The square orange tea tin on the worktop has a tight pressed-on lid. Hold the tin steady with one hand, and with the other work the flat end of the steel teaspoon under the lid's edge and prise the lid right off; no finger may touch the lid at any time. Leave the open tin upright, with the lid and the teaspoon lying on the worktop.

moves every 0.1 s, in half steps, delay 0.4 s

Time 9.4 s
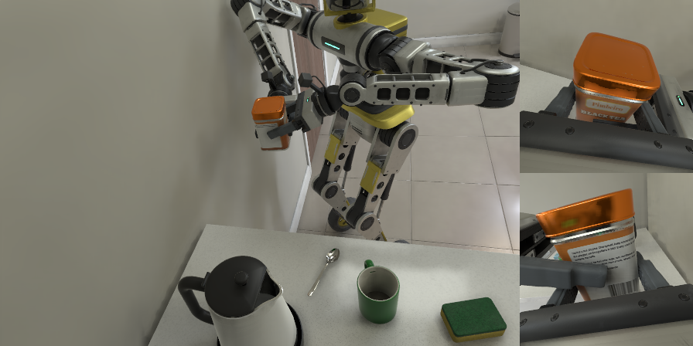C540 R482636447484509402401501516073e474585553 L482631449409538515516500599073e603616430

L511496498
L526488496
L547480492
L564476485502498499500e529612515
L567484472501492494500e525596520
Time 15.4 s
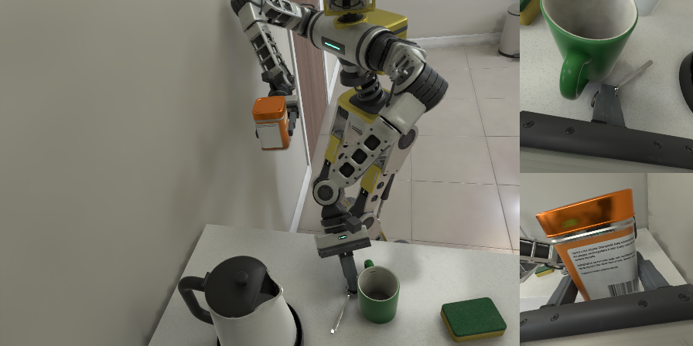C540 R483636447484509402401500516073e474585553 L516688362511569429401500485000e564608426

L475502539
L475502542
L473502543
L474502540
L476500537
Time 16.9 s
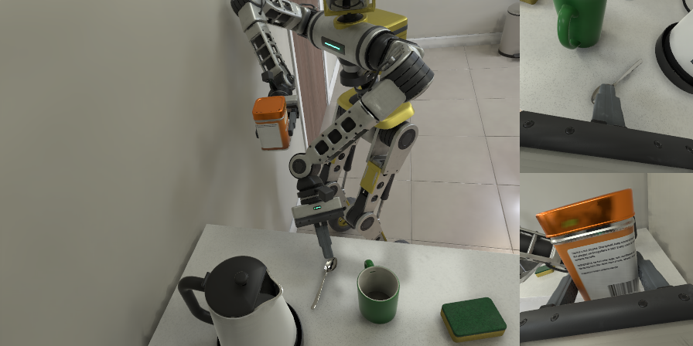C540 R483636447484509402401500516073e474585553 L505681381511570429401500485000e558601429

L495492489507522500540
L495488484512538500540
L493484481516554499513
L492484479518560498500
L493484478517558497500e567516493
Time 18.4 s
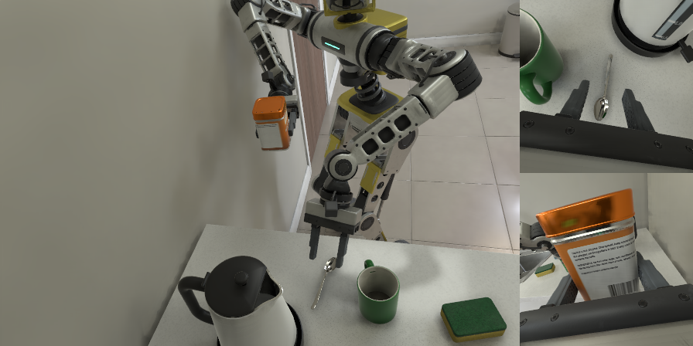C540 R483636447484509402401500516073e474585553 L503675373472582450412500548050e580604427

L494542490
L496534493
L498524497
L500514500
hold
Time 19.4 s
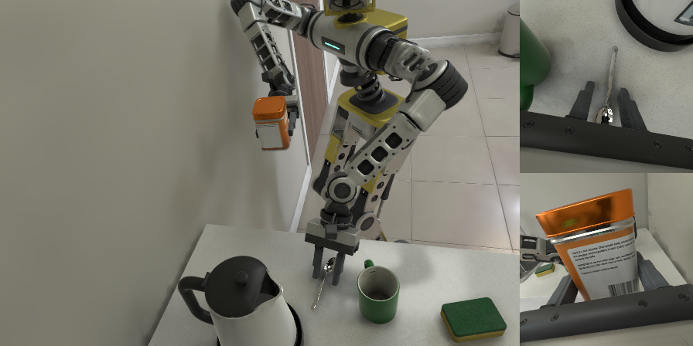C540 R483636447484509402401500516073e474585553 L501688370472582450413500549036e573608425

hold
hold
hold
L500488500
L499472503500502500500
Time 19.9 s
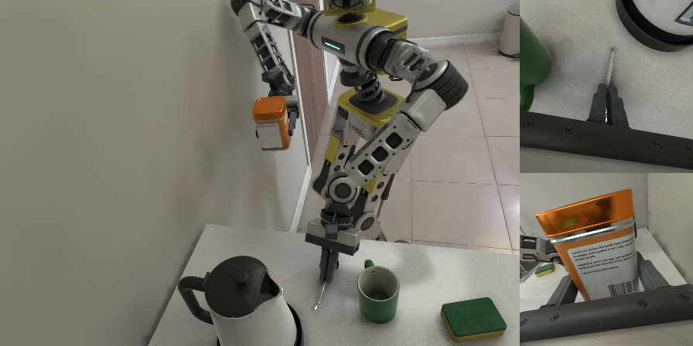C540 R483636447484509402401500516073e474585553 L501688370472582450413500549004e574608425

L501456513497508502500
L505444527492516505500
L506440546485526510500
L506440562481534515500
L505446568480538517500e612574512
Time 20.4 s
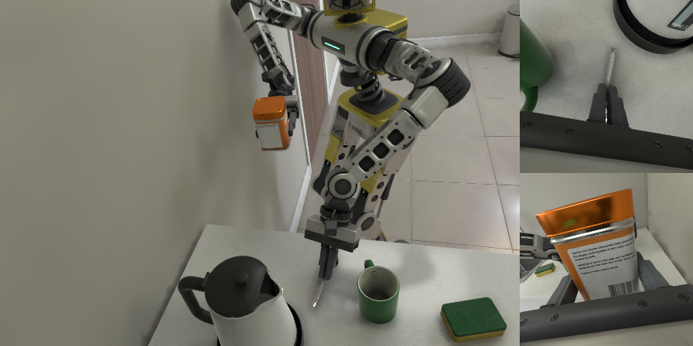C540 R483636447484509402401500516073e474585553 L501683372470581450414500551004e577606426

L504450566483536518500
L503450569484536520500
L502448574485540521500e564662542
L504446578484542524500e545630549
L510444579486542526500e539598554
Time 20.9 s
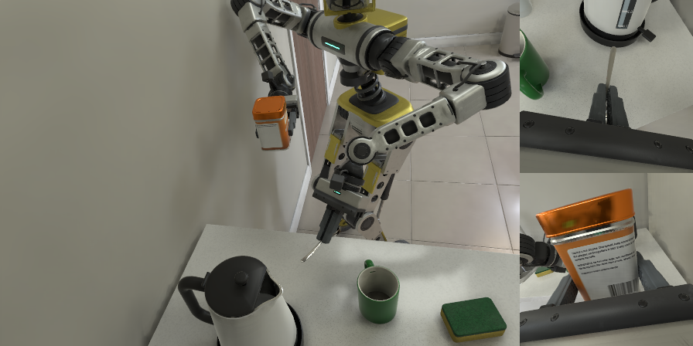C540 R483636447484509402401500516073e474585553 L503666389442565451436500577004e603620429

L513442584488542529500e534580557
L516448589490542530500
L519456594493542533500
L523462597494542535500
L524466598496540535500
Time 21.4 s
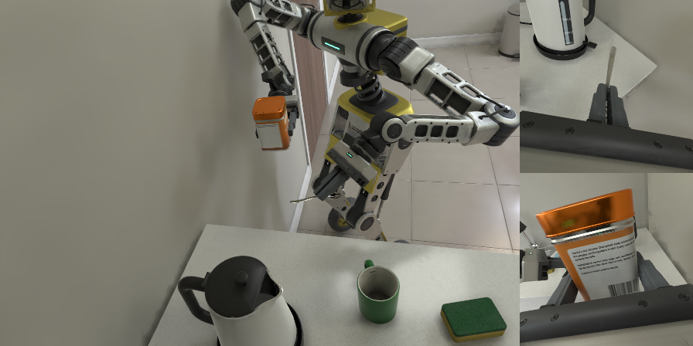C540 R483636447484509402401500516073e474585553 L505650412413542473470500595004e616654442

L523468597500538533500
L516470585502534529500
L498474560504526521500
L483482537503516512500
L478488518
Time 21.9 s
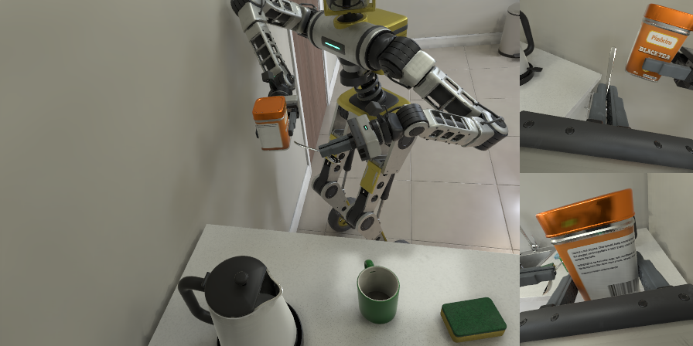C540 R483636447484509402401500516073e474585553 L511641438401512506506500600004e620672461

L482492509
L490496504
hold
hold
L496498500
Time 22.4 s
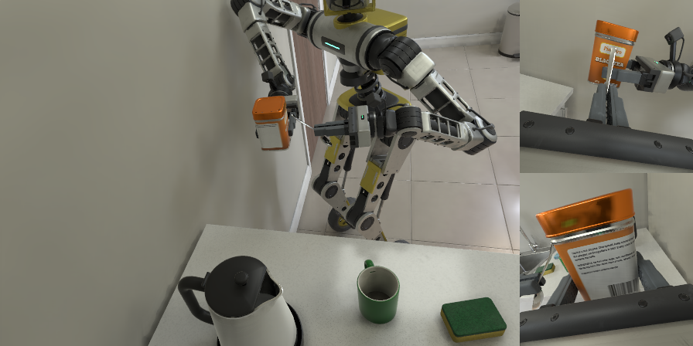C540 R483636447484509402401500516073e474585553 L508637445401504516516500599004e617675460

L491494501
L487492501
L487490501
L488488500
L491490501
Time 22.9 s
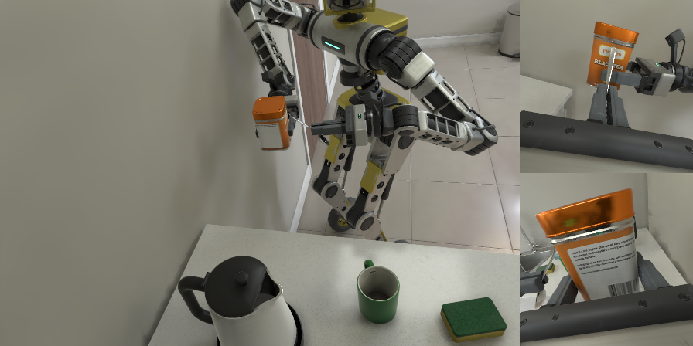C540 R483636447484509402401500516073e474585553 L506636446401504516516500599004e617674459

R503500501501498502500 L492490503
L494488502
L494486502
L494484502
L494484502
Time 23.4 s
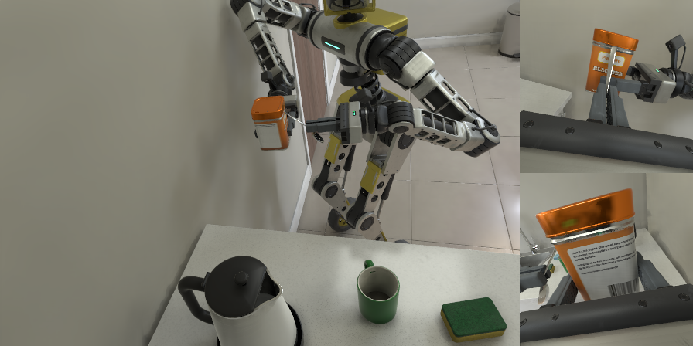C540 R482636447484508402401501516073e474585554 L503633446401504516516500599004e615671455

L496492500
L498496501
R504500500 L498498501
hold
hold
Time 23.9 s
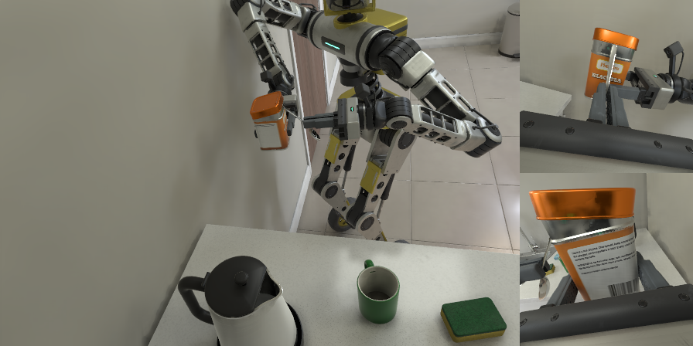C540 R482636447484509402401501516073e474585554 L502630446401503516516500599005e615669452

L500498500498500494500
L503494501498500485500
L507490500497500476500
L509486499495500470500
L511482498493500467500
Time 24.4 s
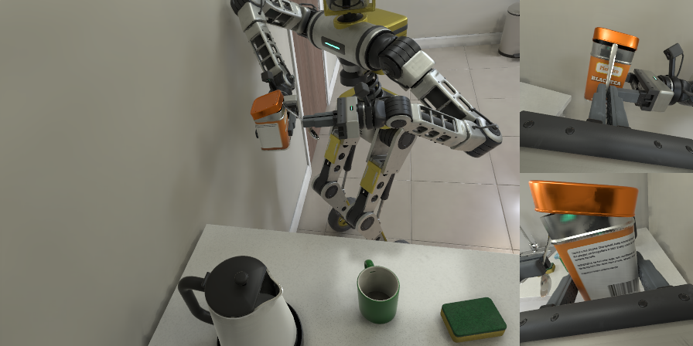C540 R483636447484509402401500516073e474585554 L502629446401506516516500599004e615668451

L511482498494500464500
L511480498494500464500
L508480497495500465500
L506480498495500465500
L507480500495500465500
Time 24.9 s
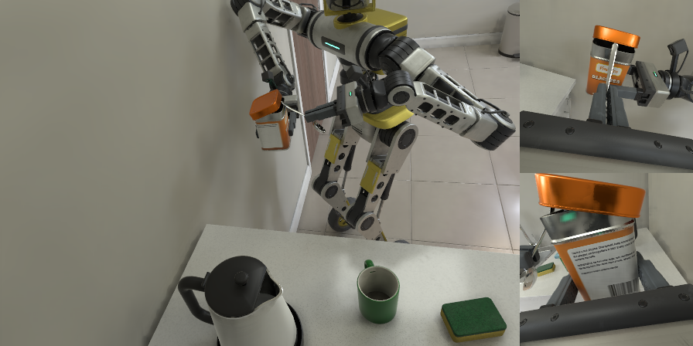C540 R483636447485509402401500515073e474585553 L505626446407533515516500599004e614651440

L507480500495500465500
L506480498495500465500
L504480500494500464500
L502480499494500464500
L500480500493500467500
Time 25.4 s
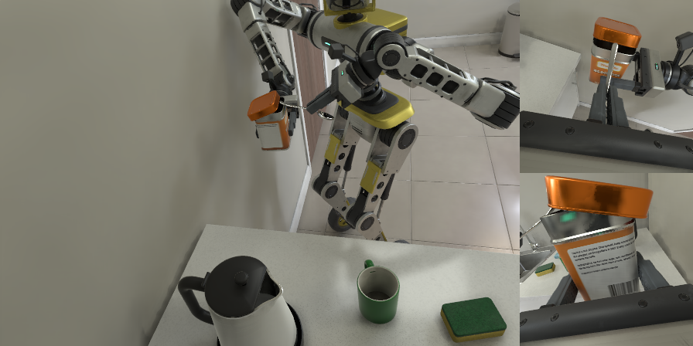C540 R483636447485509402401500516073e474585553 L507620445423562512516500599004e609627431

L498482501494500468500
L494484502495500473500e459438507
L491488501496500479500
L487494501498500485500
L485496502499500491500
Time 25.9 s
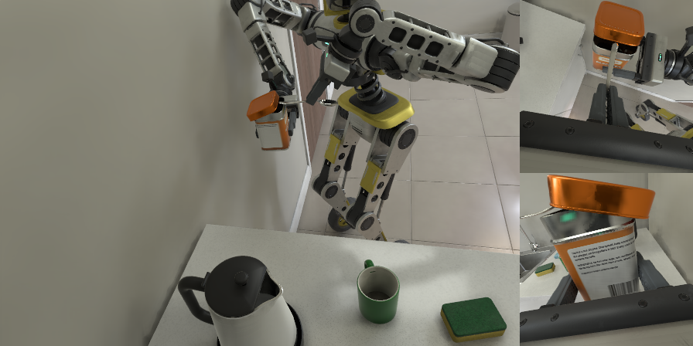C540 R483636447484509402401500516073e474585553 L508615445447585508516500599004e600602431

L488500503500500496500
L489500502
hold
hold
hold
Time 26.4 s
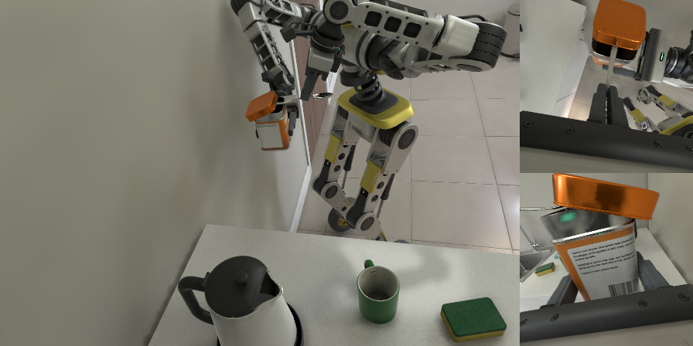C540 R483636447484509402401500516073e474585554 L504613446459591507516500599004e592593433

L497500499
L496500500500500504500
L494504502502500511500
L494506502503500517500
L496506500504500526500
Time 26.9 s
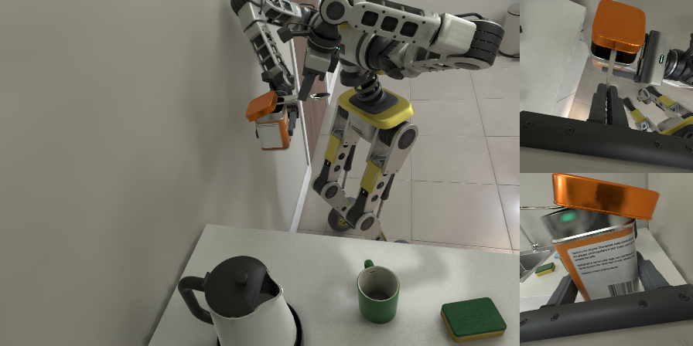C540 R483636447484509402401500516073e474585554 L503613446459591507516500599004e591593433

L498508501505500535500
L498510501507500538500
L496510500506500536500
L494510502506500536500
L492506503506500536500
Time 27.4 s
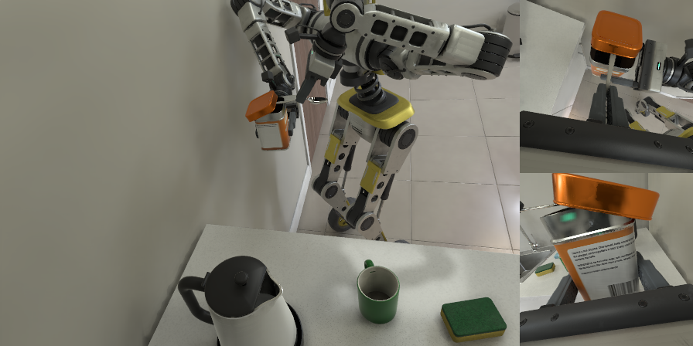C540 R483636447485509402401500516073e474585554 L502615446439578510516500599004e598602431

L489498502505500535500
L485492502504500528500
L481484503503500517500
L481480503501500509500
L479478504
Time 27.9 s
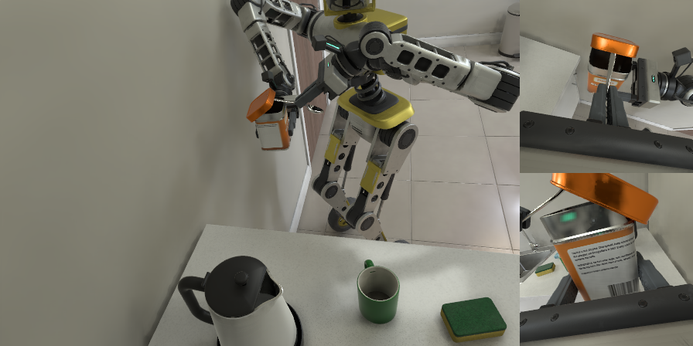C540 R483636447485509402401500516073e474585554 L500616446418555513516500599004e607622431

L478480502500500500500
L476480503500500496500
L477480505498500494500
L475480506498500494500
L474480504500500493500
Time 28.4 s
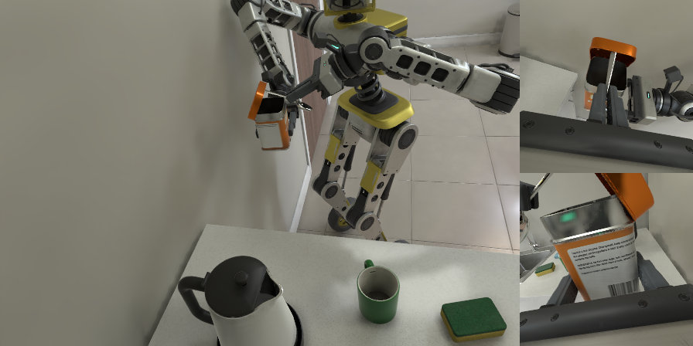C540 R483636447484509402401500516073e474585554 L494611447414548514516500599004e605618430

L478480502500500493500
L483476503498500494500
L492470503
L500468500499500498500
L502474499
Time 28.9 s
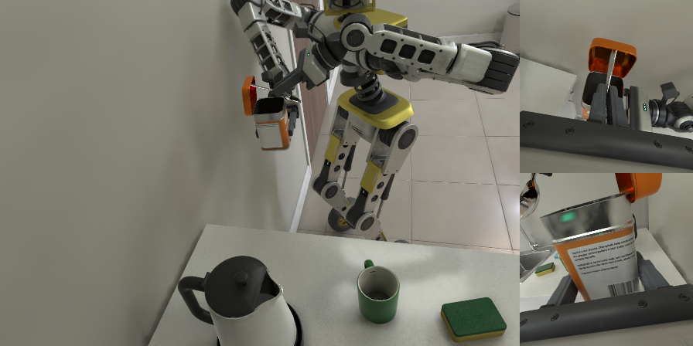C540 R483636447484509402401500516073e474585553 L487605448417555514516500599004e599605430

L500484500499500498500
L500492500
hold
hold
hold
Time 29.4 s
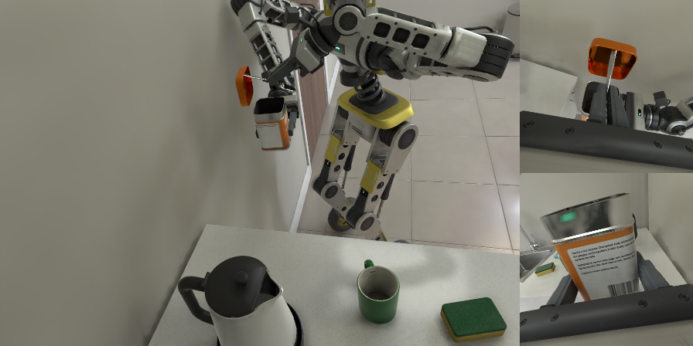C540 R483636447484509402401500516073e474585554 L487599449419556513516500599004e596599432

L496494493500496500500e493502497
L490486485500492500500
L482476471500486500500
L474472459500480500500
L478488455500484500500
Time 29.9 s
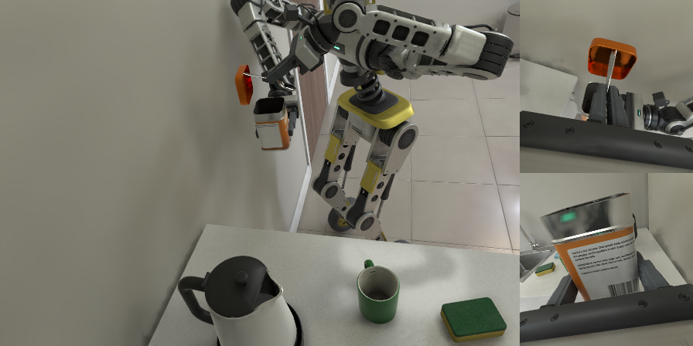C540 R483636447484509402401500516073e474585554 L486598447418557511514500599004e595599431

L484510453500490500500
L492536453500496500500
L497552457500502500500
L500560460500504500500
L501562461500504500500
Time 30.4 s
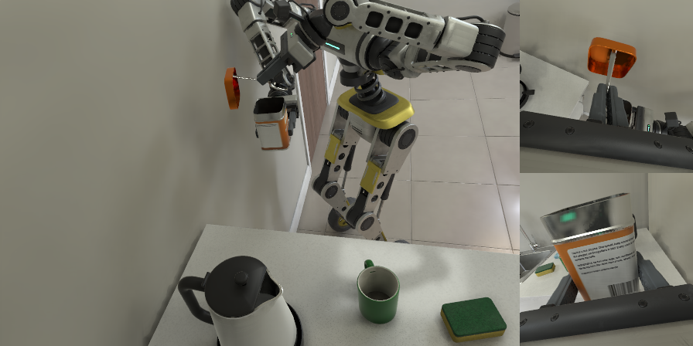C540 R483636447484509402401500516073e474585554 L481595437418557502502500600004e592594432

L500562460500506500500
L500562460500506500500
L500562460500504500500
L500560460500504500500
L502560458499506498500
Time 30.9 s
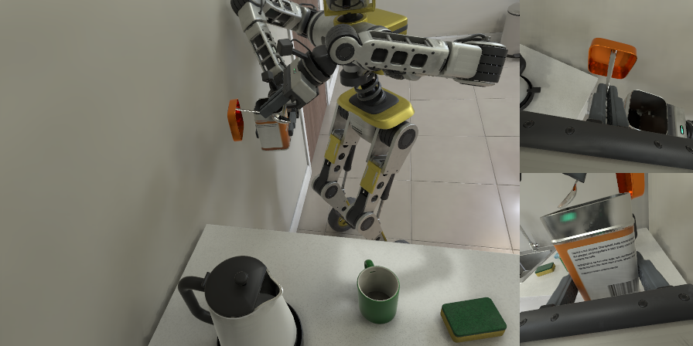C540 R483636447485509402401500516073e474585554 L481611426418557505506500600004e594603429

L502562458500506500500
L500562460500504500500
L500562460500504500500
L500562460500504500500
L500560460500504500500
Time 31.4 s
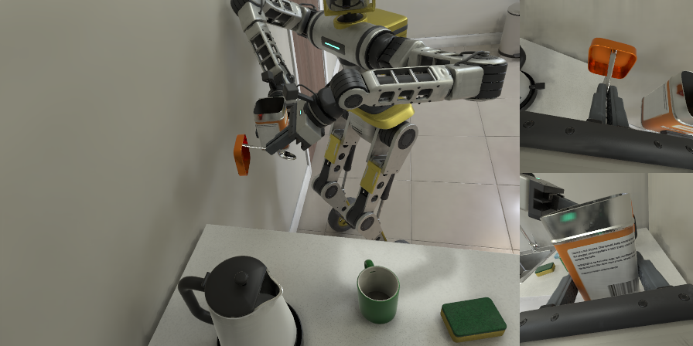C540 R483636447484509402401500516073e474585554 L481630413419557509511500599004e594610428

L500560460499506498500
L500560460499506498500e475500494
L500562460500504500500e473496495
L500560460500504500500e468498494
L500560460498506501500e460502492
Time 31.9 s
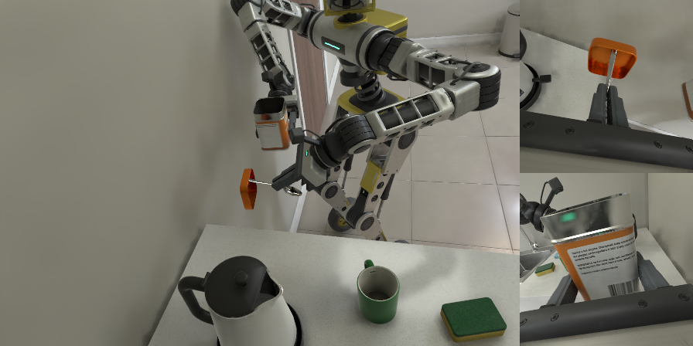C540 R483636447484509402401500516073e474585554 L481645403419558513515500599004e591613426

L499562461498506501500e456504495
L497560466499504498500e455508496
L494554475e452506495
L488548489500502496500e455500500
L482540497498500494500e452492502
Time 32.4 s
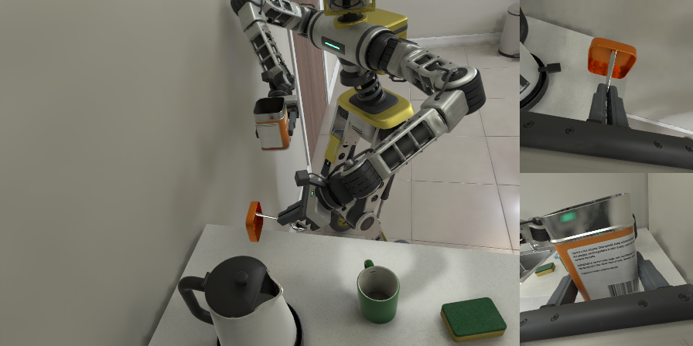C540 R483636447484509402401500516073e474585554 L481664391420558517521500598004e581613425

L476530503496500490500e454488506
L474518504495500489500e455486507
L480514506497498483500
L489512505495500482500
L511518498495500477500
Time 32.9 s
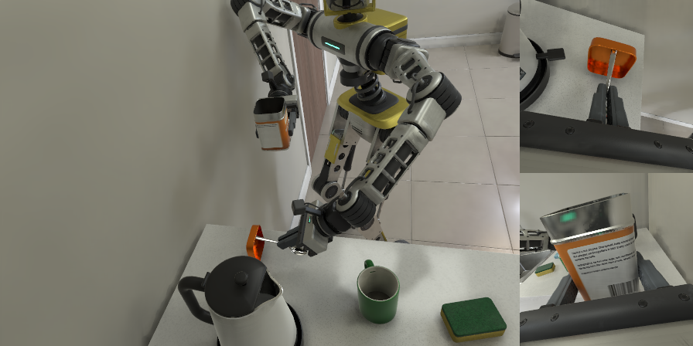C540 R483637447484509402401500516073e474585554 L477675389423562517522500598004e568613425

L531526492493500471500
L541532490492500469500
L544536491493500471500
L538532493495500477500
L526526493497500483500
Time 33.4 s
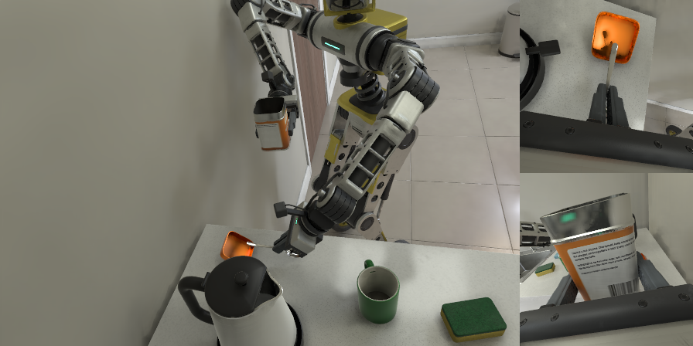C540 R483636447484509402401500516073e474585554 L478681389440579513522500598004e559608427

L515516498
L509510499500500496500
hold
hold
hold
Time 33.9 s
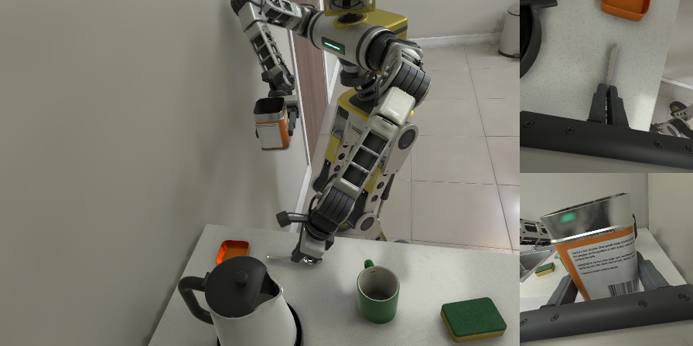C540 R483636447484509402401500516073e474585554 L486688387453588511522500598004e556607428

L500500500500500500540
L500500500500500500540
L500500500500500500540
L498500501500500500540
L498500501500500500540
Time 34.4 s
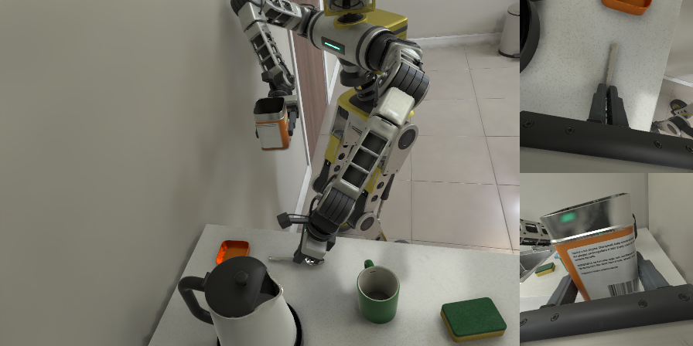C540 R483636447484509402401500516073e474585554 L486688387454588510522500598006e556607428

L500500500500500500522
hold
hold
L502490499
L506474498
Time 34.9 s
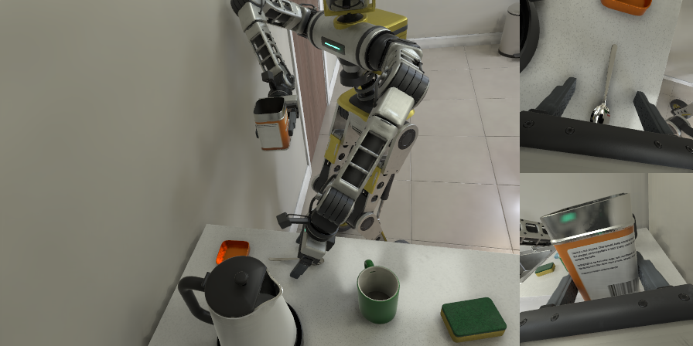C540 R483636447484509402401500516073e474585554 L486688387454588510522500598099e556607428

L511454507499502503500
L518438517502504506500
L521428534504506510500
L525430555504508514500
L526432571505510516500
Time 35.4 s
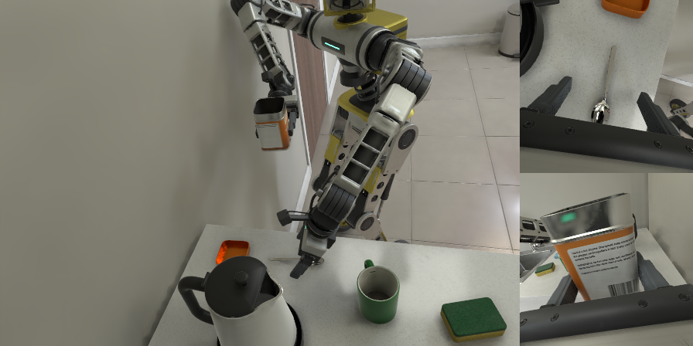C540 R483636447485509402401500516073e474585554 L488683388453588510522500597099e559603429

L528434577506512517500e584464517
L528434577507512519500e586474519
L528434577507512519500e585484522
L529434579507512519500e582492524
L529434579509512518500e575496526
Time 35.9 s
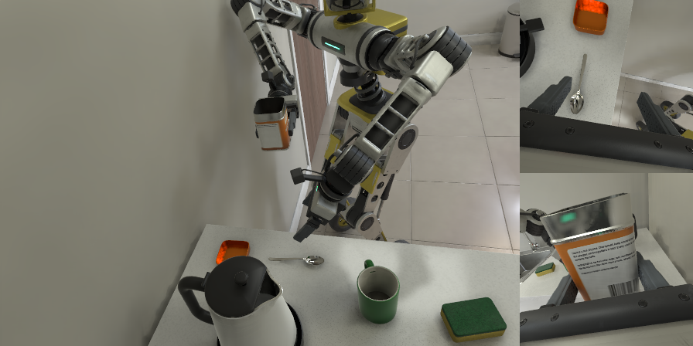C540 R483636447485509402401500515073e474585554 L494664403443580518530500595099e580591432

L526432578510510520500e572500528
L519432578510506520500
L508434576511494524500
L492436574513482527500
L479440568512474530500
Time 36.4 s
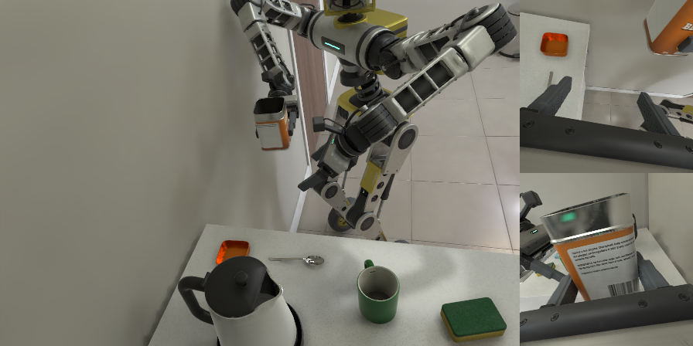C540 R483636447485509402401500515073e474585554 L502645424431567529539501592099e602589439

L471448559509472530500
L462466545505476523500
L454490532504486514500
L446508520503494508500
L444518512
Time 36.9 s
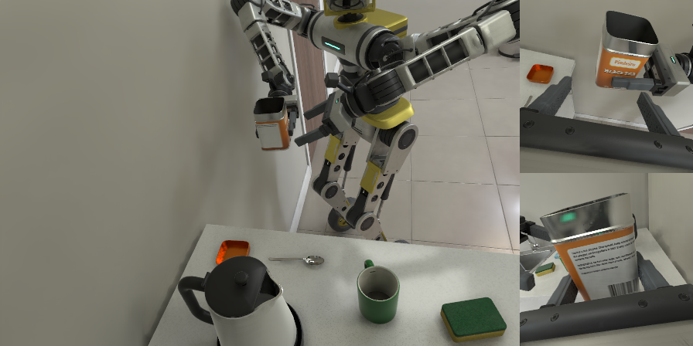C540 R483636447484509402401500516073e474585554 L498627445411542519521500598099e616589448

L450520508
L460516504500500500500
L475510502
hold
hold
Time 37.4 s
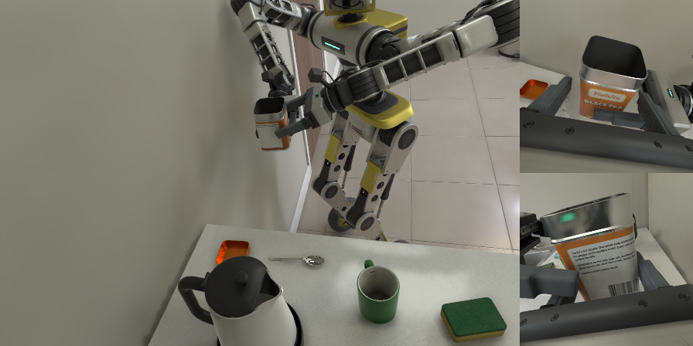C540 R483636447484509402401500516073e474585554 L484630449408537515516500599099e604588441

hold
hold
L500500500500500500460
L500500500500500500460
L500500500500500500460
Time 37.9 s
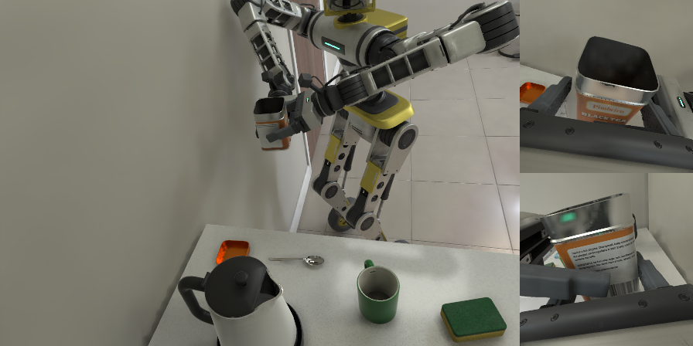C540 R483636447484509402401500516073e474585554 L482631449408537515516500599099e601588439

L500500500500500500490
L500500500500500500490
L500500500500500500490
hold
hold
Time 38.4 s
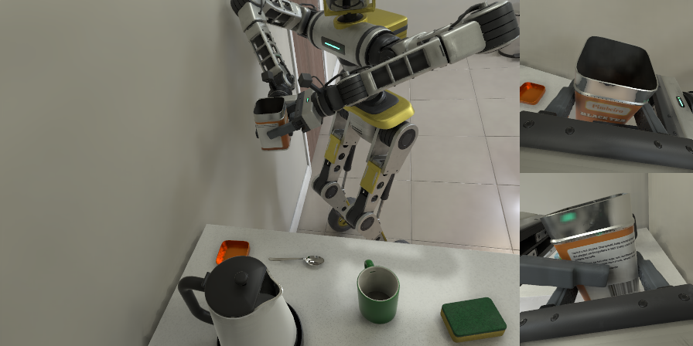C540 R483636447485509402401500516073e474585554 L482631449408537515516500599073e601588439

hold
hold
R500500500500500500537
hold
hold
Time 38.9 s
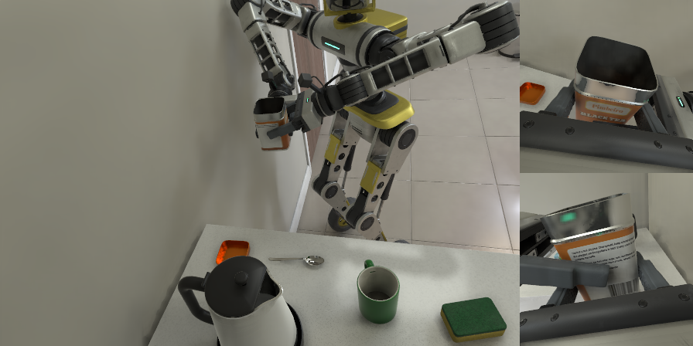C540 R483636447484509402401500516073e474585554 L482631449408537515516500599073e601588439

hold
L500492496
L501482487
L504468476
L504452465
